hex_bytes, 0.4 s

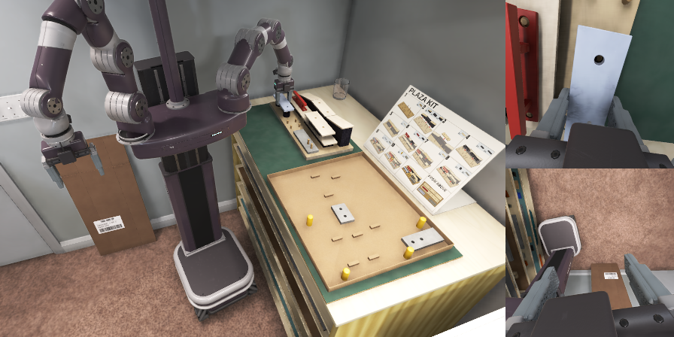R -487 567 621, 0 100 0, -88 0 -47, 94. L 147 832 1481, 0 100 0, -96 0 -28, 55. Base. Camera 919, -1 66 75, 100 2 0

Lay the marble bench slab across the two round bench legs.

8008008008008008000007FA80383380080080087A800800800
